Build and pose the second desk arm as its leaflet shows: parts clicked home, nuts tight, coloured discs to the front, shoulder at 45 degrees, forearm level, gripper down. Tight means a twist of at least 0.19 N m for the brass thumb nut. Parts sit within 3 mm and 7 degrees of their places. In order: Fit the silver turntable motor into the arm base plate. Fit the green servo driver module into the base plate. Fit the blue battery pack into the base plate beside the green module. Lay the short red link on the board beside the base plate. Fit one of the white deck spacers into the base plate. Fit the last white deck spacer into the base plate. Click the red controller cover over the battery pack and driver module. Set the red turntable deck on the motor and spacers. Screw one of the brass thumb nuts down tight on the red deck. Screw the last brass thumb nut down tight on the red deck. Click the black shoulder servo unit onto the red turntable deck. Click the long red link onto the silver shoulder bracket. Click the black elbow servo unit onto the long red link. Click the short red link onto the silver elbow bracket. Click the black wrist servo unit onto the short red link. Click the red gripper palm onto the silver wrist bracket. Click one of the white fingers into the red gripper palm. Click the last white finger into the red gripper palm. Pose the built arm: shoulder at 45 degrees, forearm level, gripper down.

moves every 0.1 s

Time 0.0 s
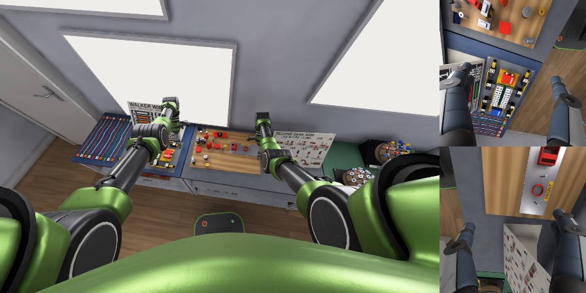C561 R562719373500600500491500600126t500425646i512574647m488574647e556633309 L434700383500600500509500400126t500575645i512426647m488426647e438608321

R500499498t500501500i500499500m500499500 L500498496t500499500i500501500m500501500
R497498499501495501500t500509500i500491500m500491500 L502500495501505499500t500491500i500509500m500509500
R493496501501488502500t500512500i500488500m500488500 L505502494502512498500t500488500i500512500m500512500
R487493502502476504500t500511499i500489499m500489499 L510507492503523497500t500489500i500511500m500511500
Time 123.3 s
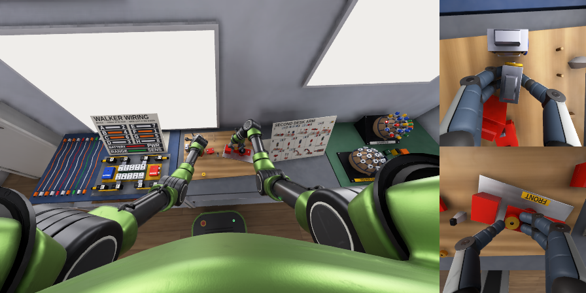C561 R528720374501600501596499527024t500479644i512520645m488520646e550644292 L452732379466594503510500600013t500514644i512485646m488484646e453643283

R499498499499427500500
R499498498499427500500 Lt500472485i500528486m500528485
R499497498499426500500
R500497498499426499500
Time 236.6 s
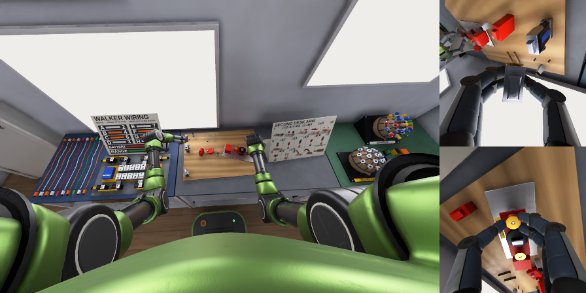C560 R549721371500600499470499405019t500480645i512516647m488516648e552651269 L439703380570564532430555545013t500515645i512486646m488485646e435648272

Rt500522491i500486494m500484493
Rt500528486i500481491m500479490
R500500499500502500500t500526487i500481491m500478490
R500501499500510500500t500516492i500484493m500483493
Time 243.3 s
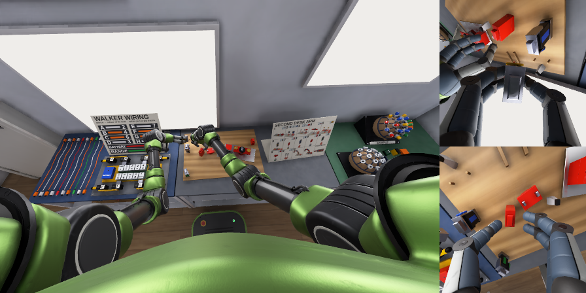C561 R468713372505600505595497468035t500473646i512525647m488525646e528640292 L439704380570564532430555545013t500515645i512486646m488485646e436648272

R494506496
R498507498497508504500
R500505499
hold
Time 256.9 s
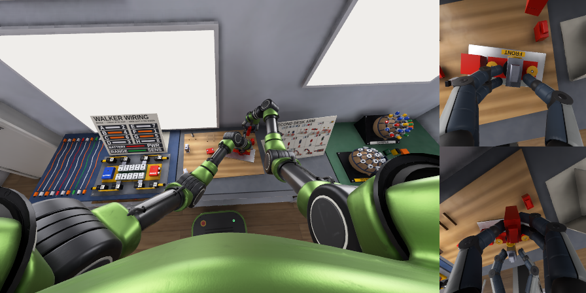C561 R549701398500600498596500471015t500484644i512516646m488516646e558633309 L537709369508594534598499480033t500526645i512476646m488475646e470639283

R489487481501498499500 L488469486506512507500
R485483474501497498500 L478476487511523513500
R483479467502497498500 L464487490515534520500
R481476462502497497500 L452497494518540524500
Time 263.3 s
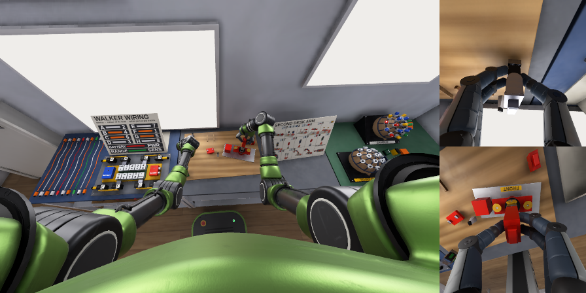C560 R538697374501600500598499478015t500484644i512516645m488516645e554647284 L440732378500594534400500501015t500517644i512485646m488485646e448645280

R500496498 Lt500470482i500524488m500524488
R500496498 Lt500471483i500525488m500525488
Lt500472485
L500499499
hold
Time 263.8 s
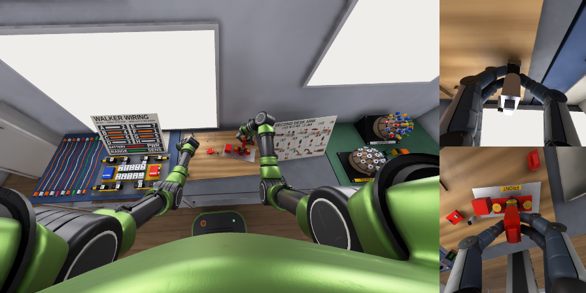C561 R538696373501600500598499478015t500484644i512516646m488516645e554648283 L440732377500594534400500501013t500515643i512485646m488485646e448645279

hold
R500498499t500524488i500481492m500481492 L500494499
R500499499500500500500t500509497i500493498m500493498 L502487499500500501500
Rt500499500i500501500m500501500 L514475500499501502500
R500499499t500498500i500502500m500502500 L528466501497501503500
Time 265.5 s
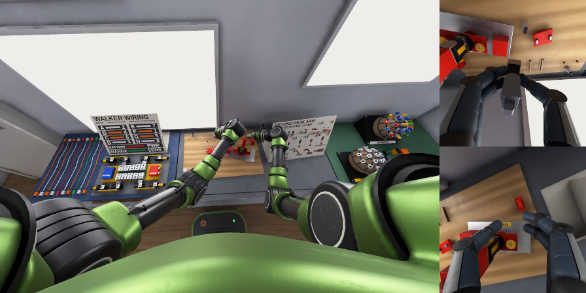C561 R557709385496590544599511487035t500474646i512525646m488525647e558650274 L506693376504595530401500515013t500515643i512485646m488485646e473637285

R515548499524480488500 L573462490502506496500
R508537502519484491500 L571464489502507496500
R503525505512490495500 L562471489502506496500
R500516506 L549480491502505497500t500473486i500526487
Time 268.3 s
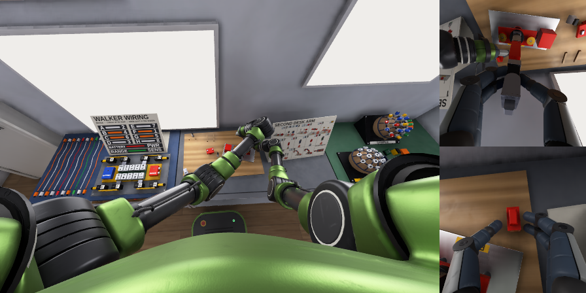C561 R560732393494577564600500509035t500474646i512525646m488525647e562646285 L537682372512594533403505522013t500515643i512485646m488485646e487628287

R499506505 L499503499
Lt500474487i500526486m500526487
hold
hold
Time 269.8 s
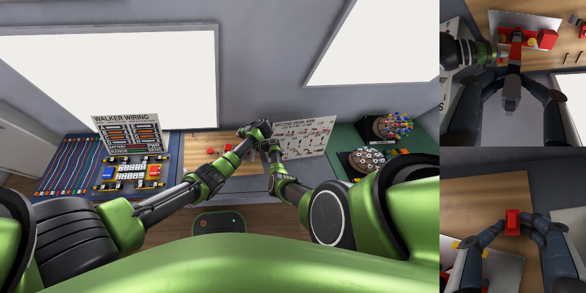C560 R560733395494576564600500509019t500481646i512519647m488517648e563645290 L538685374513593534403505522013t500515643i512486645m488485645e488628289

Rt500507498i500496499m500494498
Rt500520491i500487495m500484493 L498505498t500472484i500524489m500524489
Rt500531483i500478490m500475488 L498500497
Rt500532481i500475488m500472486 L498497497
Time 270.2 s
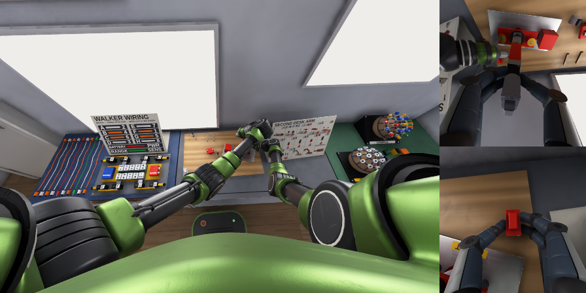C560 R560733395494576564600500509016t500484644i512518646m488516647e563645289 L537685373513593533403505522013t500515643i512485646m488485646e488628288

Rm500471486 L498496497
Rt500530483i500474488 L498496497
hold
L498496498
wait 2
L499498498t500485494i500514495m500513495
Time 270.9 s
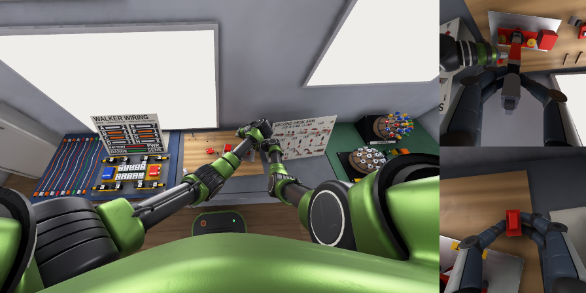C561 R560733394494576564600500509015t500485644i512518646m488516647e562645288 L537685372513594533403505522013t500515643i512485646m488485646e487628287

L499499498t500501500i500501500m500501500
Lt500501500i500499500m500499500
Lt500502500i500497500m500498500
L498496498t500503500i500497500m500497500
L498492496t500506501i500493500m500493500
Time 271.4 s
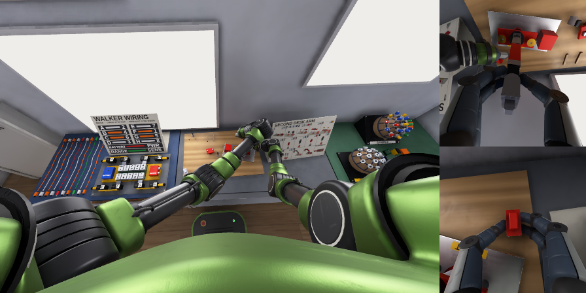C561 R560733394494576564600500509015t500485644i512518646m488516647e562645288 L537685372512594533403505522020t500518644i512482647m488482647e487628287

L497485494t500507501m500493500
L497480492t500505501i500495500m500495500
L496474490t500503501
L495471489
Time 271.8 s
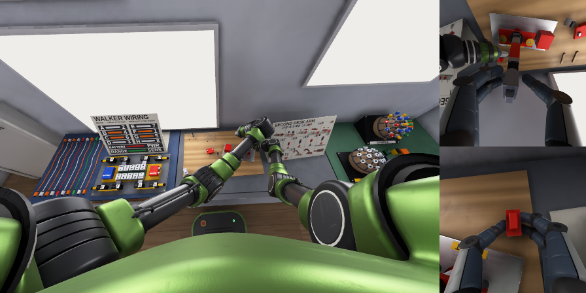C561 R560733394494576564600500509015t500485644i512518646m488516647e562645288 L536679370512594533403505522032t500525645i512476647m488475647e486630286

L495472490
L496476491t500501500
L497482493
L498487494
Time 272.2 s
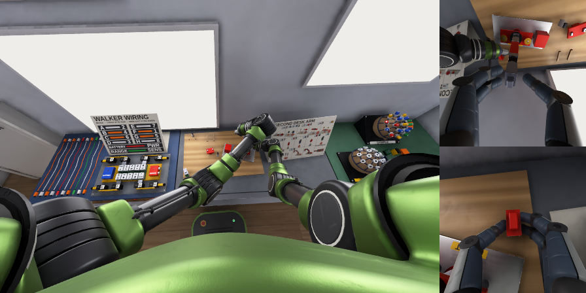C561 R560733394494576564600500509015t500485644i512518646m488516647e562645289 L535671368513593533403505522034t500526645i512475647m488475647e485631284

hold
hold
hold
hold
R499498499t500529484i500474487 L499498499
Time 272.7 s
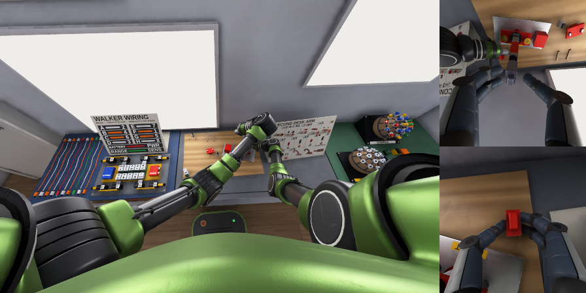C561 R560733394494576564600500509015t500485644i512518646m488516647e562645289 L535670367512594533403505522034t500526645i512475647m488475647e485632284

R499494499e501494502 L499494499e500494501
R499485499e501485502 L499486499e500486501
R499476499e501477502 L499476499e501477501
R499470499e500473501 L499470499e501472502
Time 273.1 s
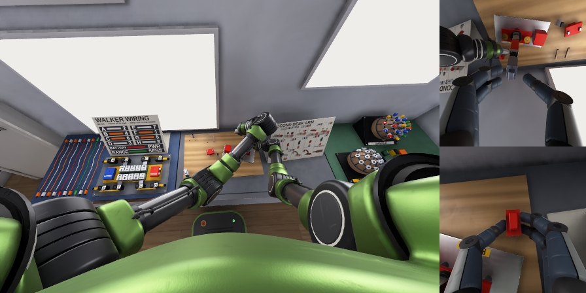C561 R560733394494576564600500509015t500485644i512518646m488516647e562646288 L535669367512594533403505522034t500526645i512475647m488475647e485633284

R500469498e501472501 L499470499e501471502
R500473499e501471504 L499474499e500472501
R500482499e502478505 L499483499e500480501
R499491499
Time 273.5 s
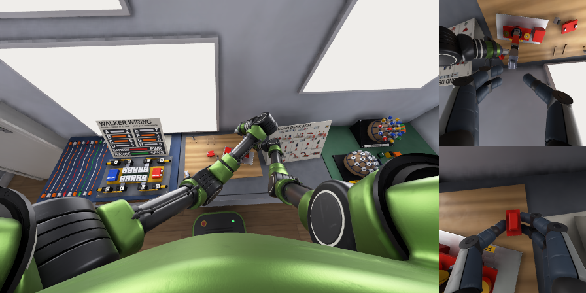C560 R560733395494576564600500509015t500485644i512518646m488516647e562645289 L535670367512594533403505522034t500526645i512475647m488475647e485632284

hold
R499498499
hold
hold
hold
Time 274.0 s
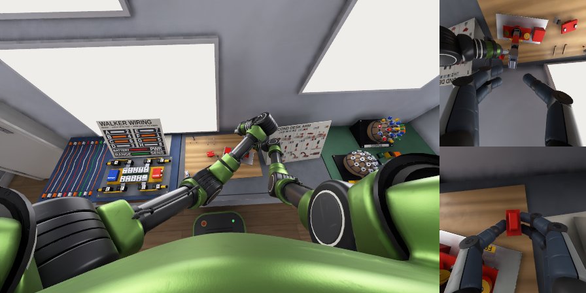C561 R560733394494576564600500509015t500485644i512518646m488516647e562645288 L535670367512594533403505522034t500526645i512475647m488475647e485632284

R498490499501500502500 L490505497499499500500
R497481500501501503500 L481511495498498500500
R496467500502501504500 L467521492497497500500
R494455499502502505500 L456528489496496500500
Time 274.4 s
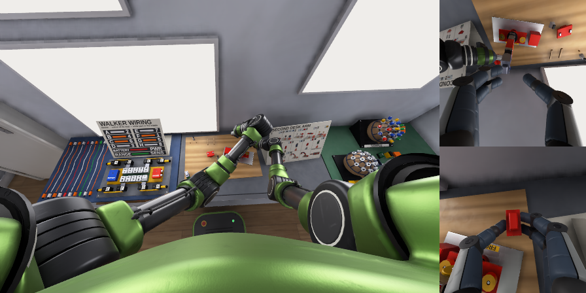C561 R559727395492575565600503508015t500485644i512518646m488516647e561646285 L529674366512594531402505520034t500526645i512475647m488475647e482634283

R492443497503503505500 L446534486495494500500
R490435495504504505500 L439538483494493501500
R488431492505505503500 L435540481493492501500
R486430488505506501500 L433541479493491501500
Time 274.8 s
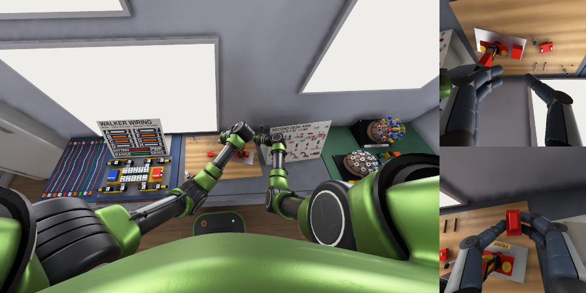C561 R557707393492573568600507503015t500485644i512518646m488516647e559650275 L510686361509596525401506512034t500526645i512475647m488475647e471641277

R482432482506507499500 L432540478493490501500
R478434475506507497500 L432539477493489501500
R474437467505507495500 L432537475492489501500
R469442462503507493500t500528485i500473487m500470485 L432536474492488501500
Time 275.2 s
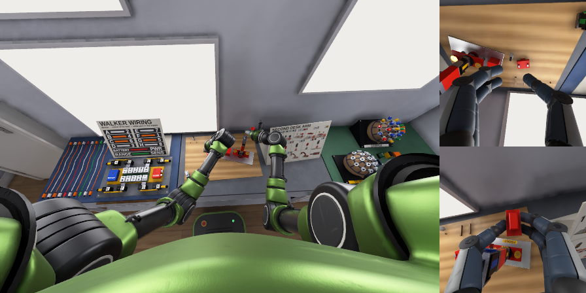C560 R550686386500569572600504496015t500485644i512518646m488516647e555653261 L488699353506598518400506499034t500526645i512475647m488475647e460647270

R464451460499510493500 L432535472492487501500
R462461461494514494500 L432535471492486502500
R467476470491516496500 L432534470492485502500
R476489480490516498500 L433533470492484502500
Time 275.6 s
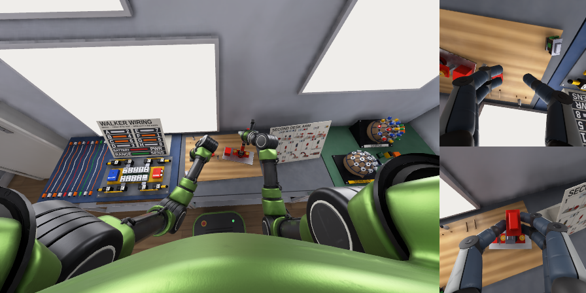C560 R540675375515573567598496482015t500484644i512517646m488516647e554653250 L466711344502599510401504483034t500526645i512475647m488475647e452650262

R486501489493512500500 L434534469492484502500
R494507495 L437534469492484502500
R498507497 L448534472494485501500
L461532478495488500500
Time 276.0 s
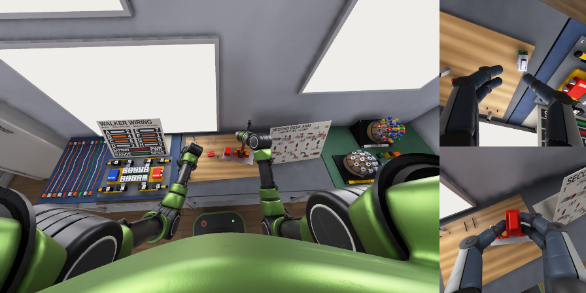C560 R537677373520576562596495474015t500484644i512517646m488516647e554653250 L447722335501600502406501466034t500526645i512475647m488475647e447652256

L477527486497492500500
L489519493
L496511497
L499505499
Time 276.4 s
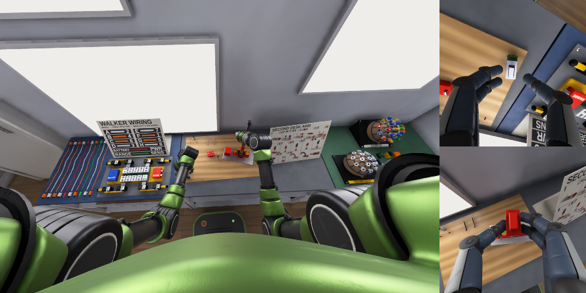C560 R537677373520576562596495474015t500484644i512517646m488516647e554653250 L443728332501600500408500462034t500526645i512475647m488475647e446652256

hold
hold
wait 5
R501500499 L501500500
hold
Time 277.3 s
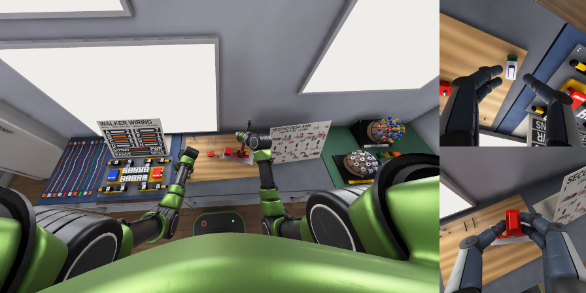C560 R537677373520576562596495474015t500484644i512517646m488516647e554653250 L443729333500600500408500462034t500526645i512475647m488475647e446652257

hold
hold
R500500499500498500500 L501507500501500500500
R500501499500496499500 L501515500
R500502500499495499500 L501527500
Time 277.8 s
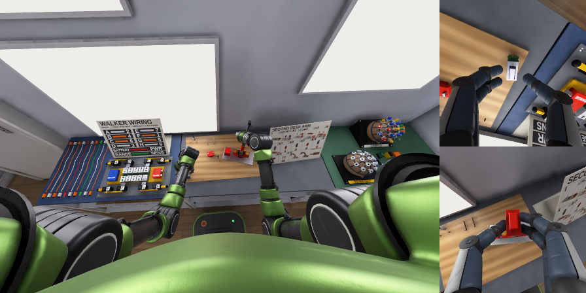C560 R538677373519576562597495476015t500484644i512517646m488516647e554653250 L443731333500600500408500462034t500526645i512475647m488475647e446652257

R500502500499495499500 L500535500
R500503500 L500535500
R500504499 L500529500
R500504499t500528486i500473486 L500520499
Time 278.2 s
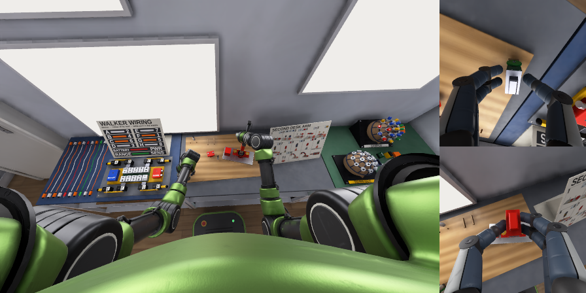C560 R537679373517577562598494480015t500484644i512517646m488516647e554653250 L443741333500600500408500462034t500526645i512475647m488475647e447651262

R500504498 L500513499
R500503499
R500503499
R500503499
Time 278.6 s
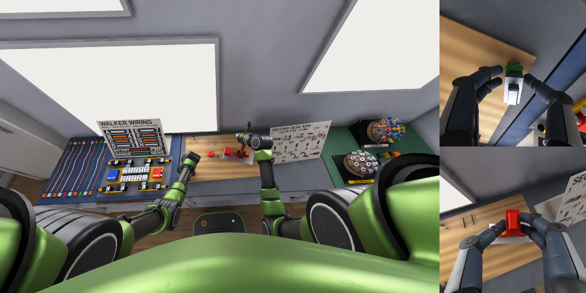C560 R538680373517576562598494480015t500484645i512517646m488516647e554653250 L444745333500600500408501462034t500526645i512475647m488475647e447651263

L499500499500500501500
hold
hold
hold
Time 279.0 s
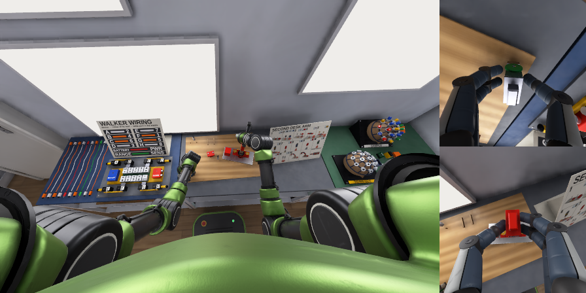C560 R538680373517577562598494480015t500484645i512517646m488516647e554653250 L443745333500600500408500462034t500526645i512475647m488475647e447651263

R499502499 Lt500496500i500505500m500505500
R500504499 L499499499
R500507500 Lt500496500i500505500m500505500
R500508500 L499500499t500496500i500505500m500505500
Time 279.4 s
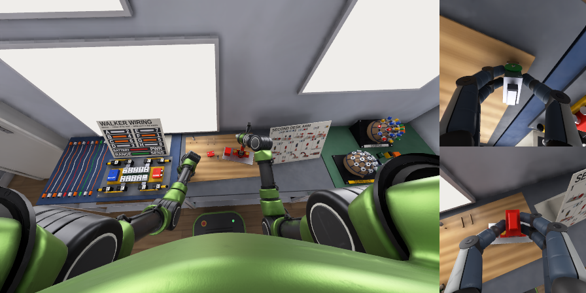C560 R538682373517576562598494480015t500484645i512517646m488516647e554653250 L443745333500600500408500462025t500522645i512480647m488480647e447651263

R500508501 Lt500496500i500505500m500505500
R500510501 Lt500496500i500505500m500505500
Lt500496500i500505500m500505500
Lt500496500i500505500m500505500
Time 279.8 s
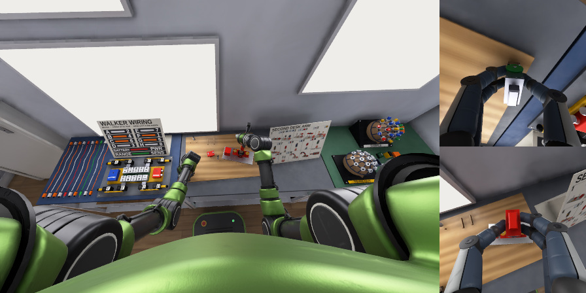C560 R538682374517576563598494480015t500484644i512517646m488516646e554653251 L443745334500600500408500462014t500517645i512486647m488486647e447650265

R500504499 Lt500496500i500505500m500505500
R500501498t500531482i500476489m500472487 Lt500501500i500503500m500502500
R500498497 Lt500488495i500509496m500509496
R500497497 Lt500476488i500518491m500518491
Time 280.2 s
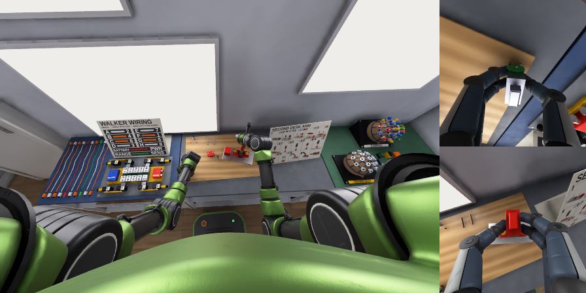C560 R537682373517577562598494480015t500485644i512518646m488516647e554653250 L443745333500600500408500462010t500516645i512489647m488488646e447650264

Lt500468480i500525486m500525486
Lt500469482i500524487m500524487
Li500525487m500525487
Lt500471484
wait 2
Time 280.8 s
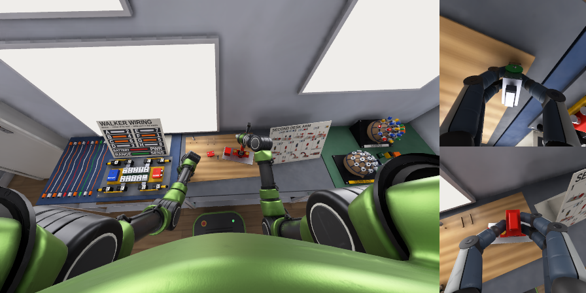C561 R538682372517577562598494480015t500485644i512518646m488516647e554653249 L443745333500600500408500462008t500514644i512489646m488488646e447651263

R500498499t500516492i500487495m500485494 L500494499
R500499499t500499500i500499500m500499500 L500487500501498499500
R500499499499499500500t500499500i500501500m500501500 L502477505501490491500
Rt500498500i500503500m500503500 L504469513502479482500
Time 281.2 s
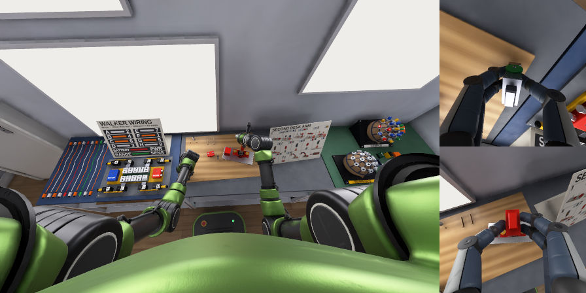C560 R537682373517577562598494480020t500482645i512519646m488518647e554653250 L443741334504600501410504456008t500514644i512489646m488488646e446651262

R498495495t500498500i500504500m500504500 L509462525503469473500
R497490491500500500500t500492500i500508500m500509499 L513458536503463469500
R496482485t500484500i500514500m500515499 L516456545503462467500
R494477481501498498500i500511500 L518456550503463467500
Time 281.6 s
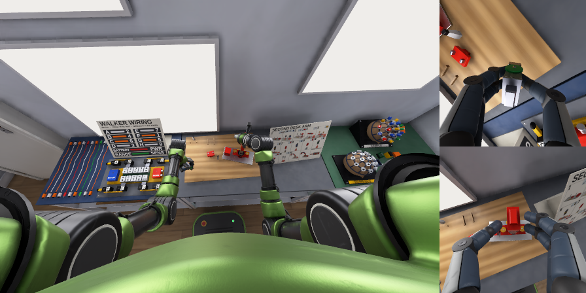C560 R537678370517577562598494481042t500470645i512530646m488529647e554653249 L449728346534593513440532427008t500514644i512489646m488488646e443650266

R493478483506489489500t500492500m500508500 L517455554503464469500
R491484488511477478500 L516455556502465471500
R487491494515467469500 L514453557500466473500
R484496499517461464500t500499501 L514452558497467476500
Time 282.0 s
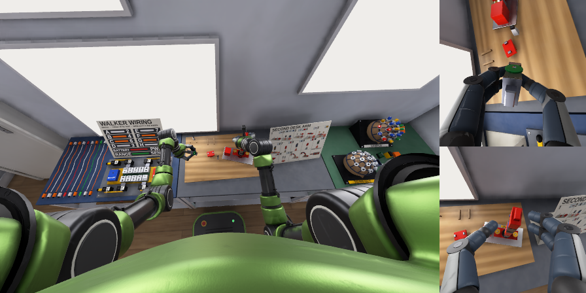C560 R534673367517565575596471503051t500466645i512534646m488534647e555653244 L454713364553579532485546413008t500514644i512489646m488488646e439647276

R480502502517458462500 L513449557495468480500
R478507504517457461500 L514448556492469483500
R476512505517456462500 L517447552490469488500
R475516505517455462500 L522446548487468493500t500472484i500526486m500526486
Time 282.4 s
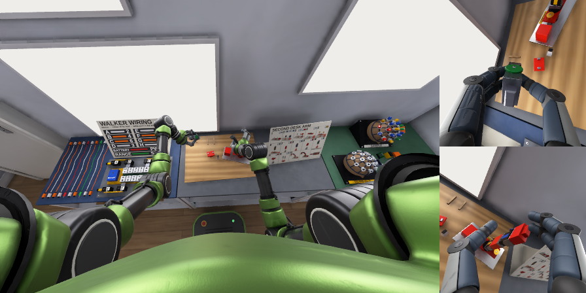C560 R526675369500544590565432533052t500465646i512534646m488534647e556652241 L459697383552573545524538411008t500514644i512489646m488488646e437641287

R474519505516455463500 L529446542484468498500
R474521505516455463500 L535447535482469502500
R473523505516455463500 L543449525480470505500
R473524505516454463500 L551452515480471507500
